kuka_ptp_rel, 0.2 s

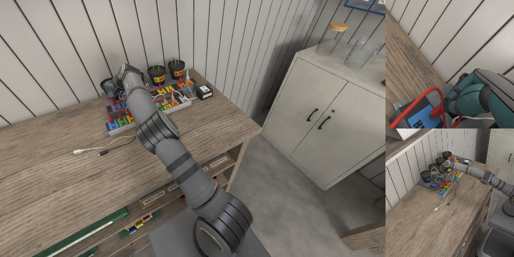R joints -18 56 -34 48 -113 -45 136, 718 121 81, 16 20 -97, 91 34 22, 0, tips 7 40 103, 15 40 104, 6 38 55. Torso joints 480. Base. Head -30 49. Camera 5 119 570, 57 -34 -75, -51 -86 0

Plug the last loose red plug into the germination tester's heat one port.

PTP_REL {A1 -0.45, A2 -0.67, A3 -0.02, A4 1.04, A5 0.00, A6 0.23, A7 -0.30}
GRIP(0.4)
